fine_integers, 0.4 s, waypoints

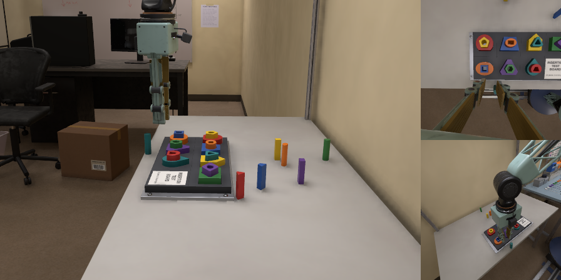R 728 436 112, 1 1 -100, -65 -76 -1, 34. Base. Camera 246 -591 378, 51 81 -29, 85 -53 1
72793,43604,11206,-29403,10756,-140,3428,0,0,0

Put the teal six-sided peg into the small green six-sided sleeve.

68662,43881,9854,-28979,12010,-35,3427,3,5,-10
